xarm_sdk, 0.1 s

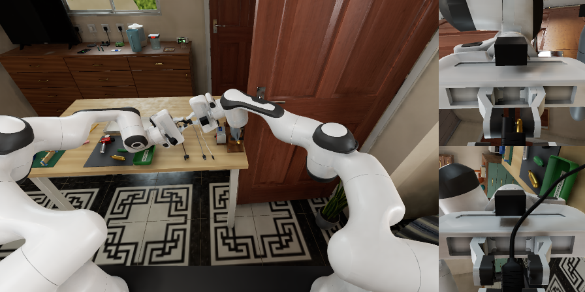R 705 140 206, -23 93 -29, 16 -26 -95, 14. L 700 173 196, 27 -92 29, 16 -25 -95, 28. Camera -80 0 742, 75 0 -66, 0 -100 0
right.set_servo_cartesian([705.3, 139.7, 205.8, -107.2, -4.8, 15.2])
right.set_gripper_position(146)
left.set_servo_cartesian([700.0, 172.8, 196.3, -73.2, 4.6, -162.0])
left.set_gripper_position(298)

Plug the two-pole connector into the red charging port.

right.set_servo_cartesian([705.7, 139.3, 205.9, -107.1, -4.8, 15.2])
right.set_gripper_position(0)
left.set_servo_cartesian([701.3, 168.9, 197.4, -73.5, 4.8, -162.0])
